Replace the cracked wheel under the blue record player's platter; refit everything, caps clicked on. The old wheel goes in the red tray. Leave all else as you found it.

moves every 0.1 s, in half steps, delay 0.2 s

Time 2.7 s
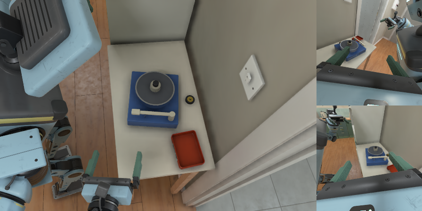C563 R488677299515527595597476491110e413674211 L444676418556523420419497442110e379730480

hold
B495501504
B482503514
B466505527
B455506536
B453506537
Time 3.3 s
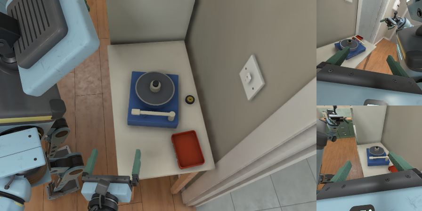C563 R484677302511527596597476495110e411674211 L435676419559523423421497439110e366730478

B460505531
B475503520
hold
hold
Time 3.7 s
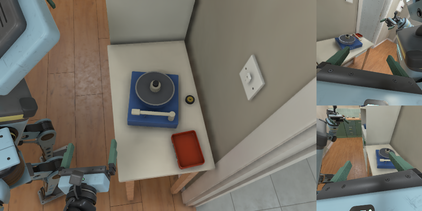C563 R469676306503527596597476504110e407674209 L409676418566523429427498432110e338731470

hold
hold
hold
hold
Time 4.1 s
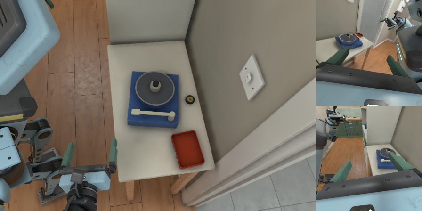C563 R470677307502527596597476504110e407674209 L411676418566523429427497432110e338730471

hold
hold
hold
R506508506496500502460 L507502497502498501500
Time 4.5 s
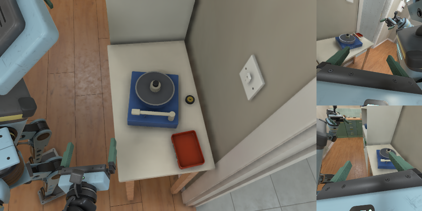C563 R470677307502527596597476504110e407674209 L410676418566523429427497432110e338730471

R516518515492502505460 L519508493502496504500
R529534528487504509460 L535514487503494507500
R542550539481504514460 L550518482505492510500
R551564549475504517473 L563522476509490513500
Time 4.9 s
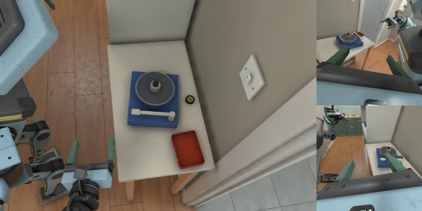C563 R473680310503532595598480504075e412671209 L414678417567526431429496430110e338728472

R559570557471506519500 L569524473507488514500
R561568560471508519500 L573526471507488514500
R557562563475510517500 L572526473509488515500
R548546562482514513500 L564524474509488513500
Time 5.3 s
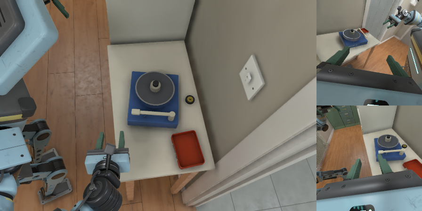C563 R485695322500550586600494503048e436667215 L429683411569537438435493424110e348718478

R541528562488516507500 L556520476507490512500
R536516563491518504500 L552518478507492512500
R538510567494522501500e591632563 L553520480507490512500
R541502574498526499500e582604576 L554520478505490510500
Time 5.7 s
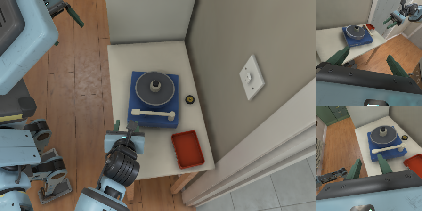C563 R494702335504559580600502493048e458684223 L441687406569547445441492419110e364714478

R539496587499528497500 L560520477506488509500
R541500595498530499500 L567524477508486510500
R545500600498532499500 L572524477508482505500
R545500600498534499500 L574522476508478503500
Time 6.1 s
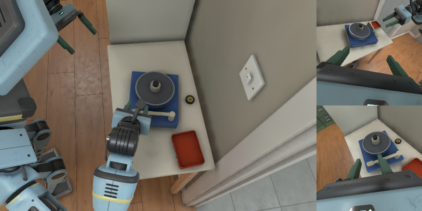C563 R503703353520560577597502474048e476703243 L455692401570554454450492414110e380712473

R543502592498534499500 L575522479507476500500
R543508582499532497500 L575520479507476497500
R539516565499528497500 L570520480506478494500
R533520549498524499500 L563516483505480496500
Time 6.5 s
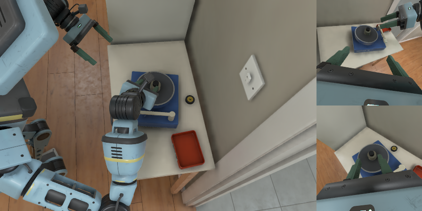C563 R512703373538561569587501452048e487709269 L471697397576557469465496407110e395712465

R526520531498518499500 L548512488504484498500
R517514518500512500500 L531508492504488498500
R509508508500508500500 L517506496
hold
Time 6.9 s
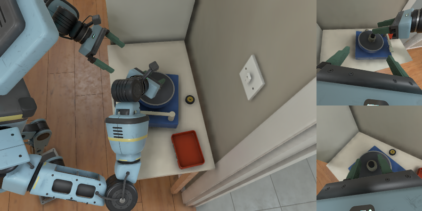C563 R518707381547562563580500440048e489711279 L482699394580556480476500403110e402712458

R500502500
hold
hold
hold
R498508499500500500489 L508510495500502500460
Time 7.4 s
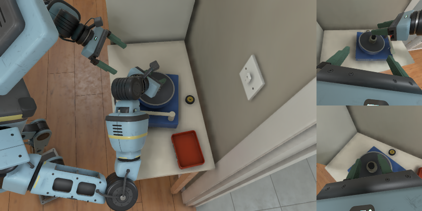C563 R518708382548562562579500439048e489711280 L482700394581556481477500403110e403712458

R498516499 L521522490500504500460
R499526502 L537542483499508497460
R499532502 L548556476499512497472
R497534501 L556562472499512497500
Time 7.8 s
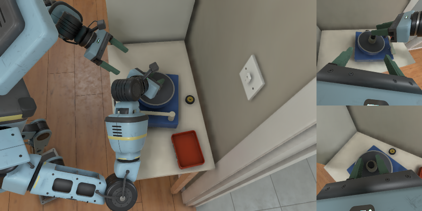C563 R518711382548562562579500438037e488713279 L487704392580555478474500403078e403715456

R498528499 L560560472499510497500
R500520500 L557554474
R500512500500500500462 L551546480500504500500
R500506500 L539536484
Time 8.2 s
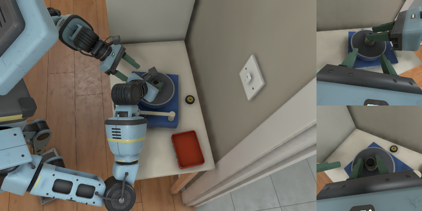C563 R518717382548562562579500439037e487716278 L499717386579554473467500406065e406720450

L525528490
L512520496
L504510500
L502504501
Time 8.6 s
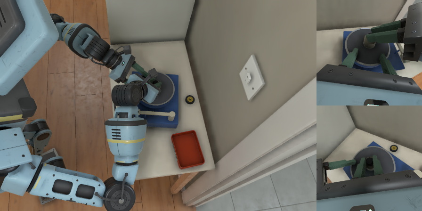C563 R518718382549562562579500438021e486716278 L506723383579554471466500406065e408722446

hold
hold
R498498499 L502514501501500503500
R498494499 L502524501501500506500
R497486498 L501532503503498507500
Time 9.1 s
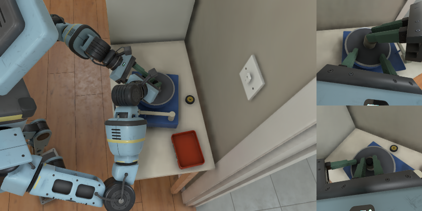C563 R518718382549562562579500438021e486716278 L506723383579554471466500406065e408723446

R497480498 L502540504504498509500
R497478498
R498478499e507482497
R504482500e506484499
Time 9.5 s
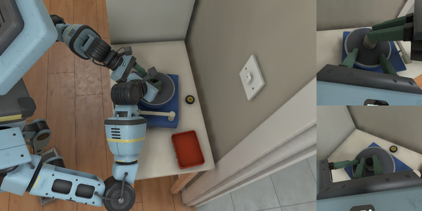C563 R517714381548562562579500439021e487715278 L506724383579554471466500406065e408723445

R507488500 L502536504
R504492500 L498516503501498506500
L496498502501498503500
L499494502499500502500
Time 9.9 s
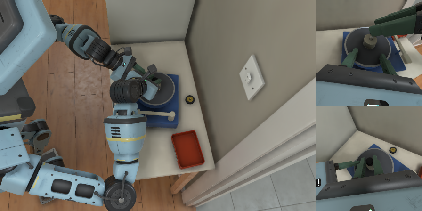C563 R517711381548562562579500439021e488712278 L506724383579554472466500406065e407723445

L500492500
L500496500
hold
R501500498
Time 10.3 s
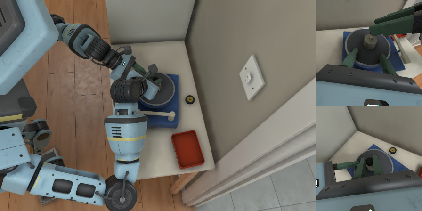C563 R517711381548562562579500439021e488712279 L506723384579554471466500406065e408722446

R502500489
R502500475500502500500
R502502452500506500500
R505502429500510500500
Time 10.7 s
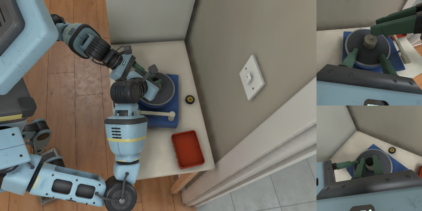C563 R518711379549562562579500438021e488712276 L506723384579554471466500406065e408722445

R508504410500512500500 L504500498
R509506397500512500500 L509500496
R509512397500512500500 L520498494
R507524407499514502500 L527498491
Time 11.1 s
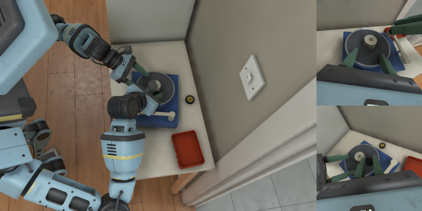C563 R519711360554561558573500432021e483711259 L507723383579554471466500406065e408722445

R506544423499514502500 L531498492
R507564438500514500500 L531498492
R504582453500514500500e462492447 L533496490
R504594464500512500500 L530498491
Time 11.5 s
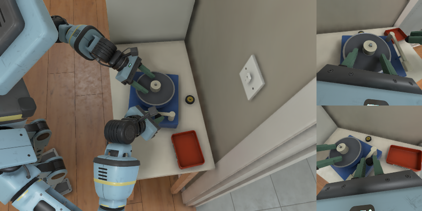C563 R521720343559562552566500425021e473708242 L513722381579554471466500406065e412720441

R504592472500512500500 L523500493
R502580478500510500500 L514500497500500500460
R501560484500506500500 L506498499501500498460
R501542491500504500500 L502498501501500498460
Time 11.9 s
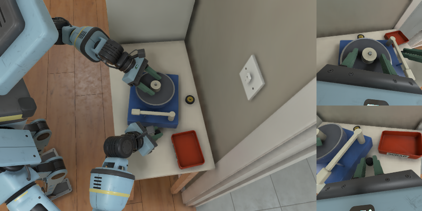C563 R521739336564562546559500419021e467709236 L518722380579554471466500406059e415718437

R500526496 L500500500500500500460
R500514500 L500500500500500500490
L500500500500500500490
L500500500500500500490
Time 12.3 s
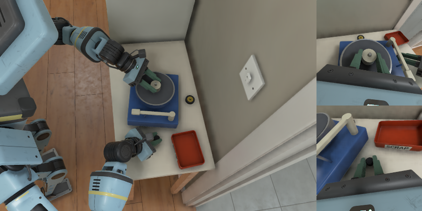C563 R521745335565561546558500418021e466711235 L518722380579554472466500406038e415718437

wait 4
R500506500499500502524
R500502500 L500498500
L500496500
R499494502 L500492500
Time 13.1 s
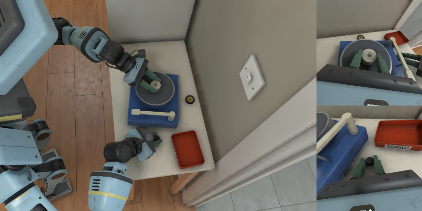C563 R521745335565561545558500418040e466711235 L518722380579554472466500406038e415718437

R499488502 L500486500
R499476502 L500482500
R496458502 L500480500
R495440504500502500500 L500480500
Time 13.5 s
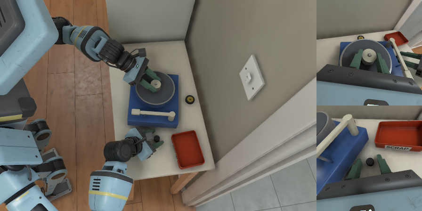C563 R521743335565561545558500418045e466711236 L518719380579554472466500406038e416717437

R493422507500504500500 L500480500
R490412512500504500500e525484521 L500480500
R483420520500504500500 L500480500
R473436528500504500500 L500482500
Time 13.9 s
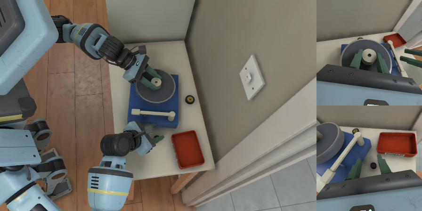C563 R520727337565561544556500417045e470708238 L518715380579554472466500406038e417714437

R459458542500504500500 L499482502
R450474556500506500500 L499480502
R442488565 L500480500
R437498569500504500500 L500482500
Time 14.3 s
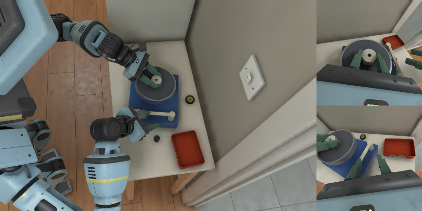C563 R511717346567562542553500415045e478712251 L518712380579554472466500406038e417712438

R434506570500504500500e535516605 L498482499
R437510569500506500500e536488599 L498482499
R443516559e530474579 L500482500
R453520548500502500500e520476565 L500482500
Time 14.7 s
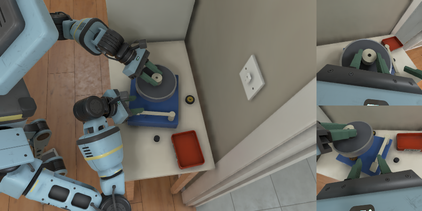C563 R498717361568561540550500413045e486715273 L518708380579554471466500406038e418710438

R470518533e511482545 L500486500
R482512521499502502500e508488529 L500490500e502490504
R492506509e503494514 Le500492504
R496502502500500500500e501498503
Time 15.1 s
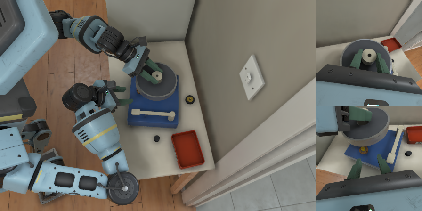C563 R490721368569561538549500413045e489711284 L518705380579554472466500406038e419708438

L498500499
hold
L499498502
L498496511500496500500
L497494524500494500500
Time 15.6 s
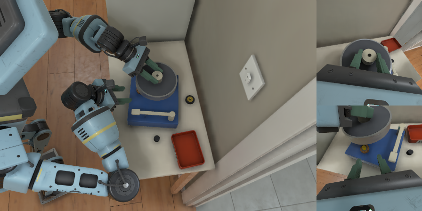C563 R490721369569561538549500413045e489711284 L518705380579554472466500406038e419708438

L495490549500490500500
L493490571500486500500
L490490591498484499500
L489492602498480499500
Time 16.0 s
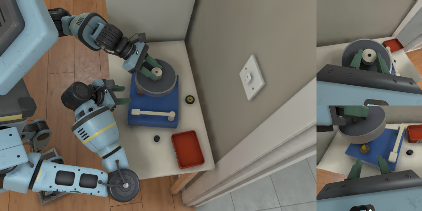C563 R490721369569561538549500413045e489711284 L518704387580555476472500404038e416708443

L488494608500478500500
L487498606502478501500
L487508598500480500500
L489518588501480498500
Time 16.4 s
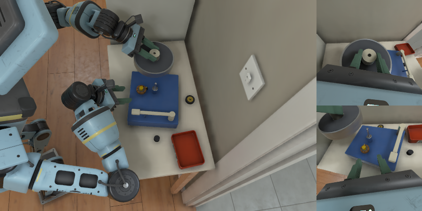C563 R490721369569562538549500413045e489711284 L515703409583554488486500401038e409708452

L493540567501478498500
R502500501 L495562542500478500500
R508500505500502500500 L496584521500478500500
R515500514500504500500e508482510 L499592509500480500500
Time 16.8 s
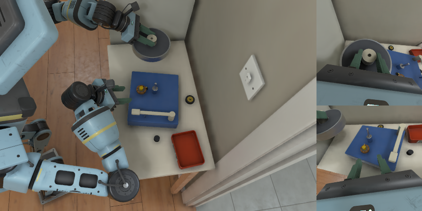C563 R490721369569562538549500413045e489711284 L513709426584554502502500400038e403714456

R529500528500506500500e514464516 L498592503500484500500
R545500538500508500500e514452523 L496578502500486500500
R550502541500510500500e513450525 L499556502500490500500
R548502540500510500500e511452528 L500540500
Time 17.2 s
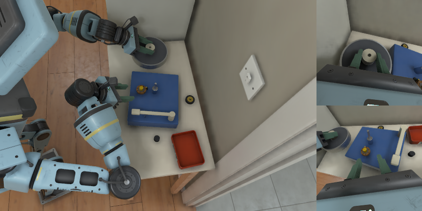C563 R495721373570561536545500411045e491705288 L513729429583554513516500401038e401724453

R537502531500508500500e508464521 L498524499500498500500
R521502518e504476512 L498512499
R509500508500502500500
hold
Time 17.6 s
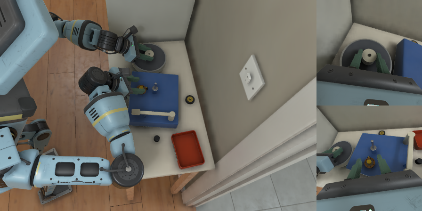C563 R504722381573562531539500408045e493697293 L513736429583554516520500402038e400727451

hold
hold
R500504500500500500485 L500502500500500500518
R501508503 L500500500
R501516503
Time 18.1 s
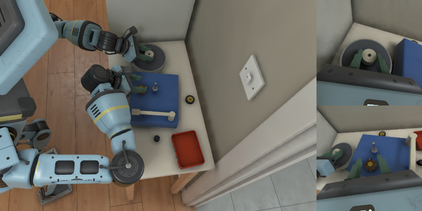C563 R505722381573562530539500408045e493697293 L513736429583554516520500402038e400727451

R501520503 L500496500
R499520502 L500492500500502500500
R499518502 L501484498500506500500
R500516500 L502474494500512500500
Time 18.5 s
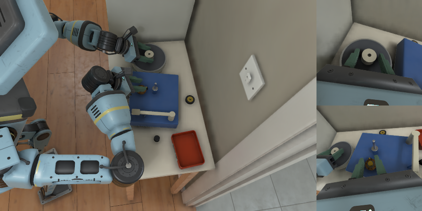C563 R505725382573562530539500408030e492699294 L513736429583554516519500402056e400726451

R500514500 L501470487500518500500
R500510500 L499474476502526501500
R500506500500500500470 L499480464501532503460
R500504500 L500488452499534502460
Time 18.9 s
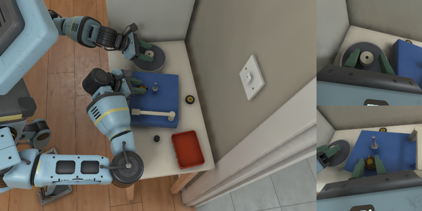C563 R505729382573562530539499408030e492700293 L513731427584554508509500400056e400723454

L499496445499536502460
L499500442500536500467e506484506
L499500442500536500500
L497502441499536502500
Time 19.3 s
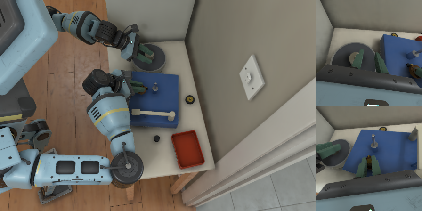C563 R505729382573561530539500408014e492701293 L513729416582555486483500401019e401720455

L497502441499536502500
L496502443499536502500
L496502443500536500500
L496504447500534500500
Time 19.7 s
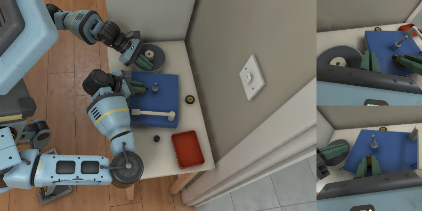C563 R505729382573561530539499408014e492701293 L512729403575556465457500410005e404717454

L496506455500528500500
L497510467502520501500
L497514479501514503500
L498512489
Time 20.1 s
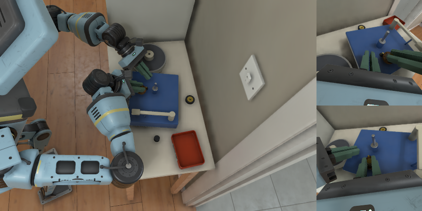C563 R505729382573561530539499408014e492701293 L511730393565556449438500421005e407717451

L499510497500502500500
hold
hold
R500498500 L502516504502500504500
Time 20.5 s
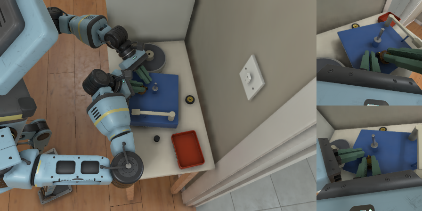C563 R505729382573561530539499408014e492701293 L511731390563556446434500425005e407717450

R498494499 L502528504504500505500
R497486501 L502538504505500508500
R496480500 L501546503506500509500
R496470500
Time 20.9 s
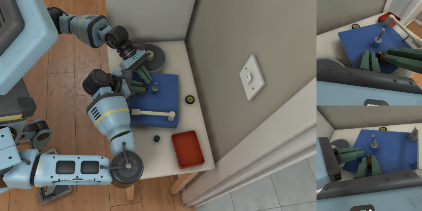C563 R505729382573562530539499408014e492701293 L512731391563556446434501425005e408717449

R498478499
R506484502 L500548504
R506488502 L501544503
R503492502 L496522502503498507500
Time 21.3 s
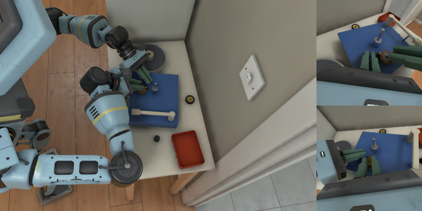C563 R503724382573561531539500408014e493698294 L512731391563556446434501425005e408717449

L494500501501498503500
L497494501499500502500
hold
hold
